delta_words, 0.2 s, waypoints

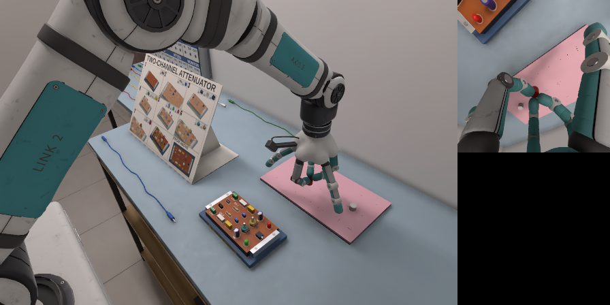R 166 520 540, 0 100 0, 78 0 62, 11, tips 0 -12 133, 107 -35 134, 8 12 133, -8 11 132, -107 -35 134. Base. Camera 1403, -4 61 79, 100 7 0

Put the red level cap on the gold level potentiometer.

R left 24 up 9 near 15 tipaway 0 close 2t500501499i499500501m499499499r500499499l501500501 B500500500
